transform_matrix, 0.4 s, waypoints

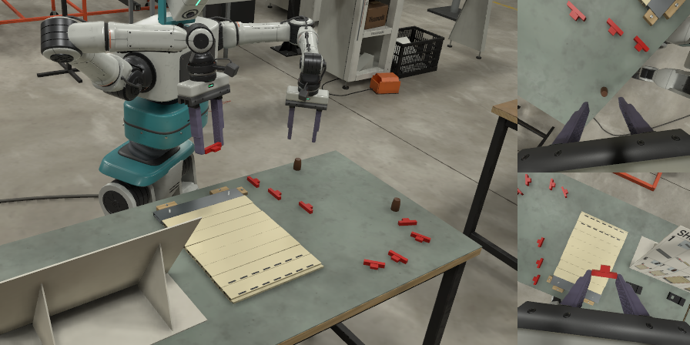R 372 -332 308, 17 -5 -98, -26 -97 0, 56. L 431 187 127, -4 10 -99, -95 -32 0, 68. Base. Camera 991 -1488 1006, -33 80 -50, 90 43 8
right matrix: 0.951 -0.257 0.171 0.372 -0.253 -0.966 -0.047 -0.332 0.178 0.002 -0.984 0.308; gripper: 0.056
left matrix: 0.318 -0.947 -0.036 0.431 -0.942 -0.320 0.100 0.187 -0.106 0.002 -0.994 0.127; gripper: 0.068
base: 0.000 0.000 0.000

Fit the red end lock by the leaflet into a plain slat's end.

right matrix: 0.951 -0.258 0.170 0.372 -0.253 -0.966 -0.050 -0.332 0.177 0.005 -0.984 0.308; gripper: 0.050
left matrix: 0.319 -0.947 -0.034 0.432 -0.942 -0.320 0.098 0.188 -0.104 0.000 -0.995 0.127
base: -0.005 0.000 -0.129
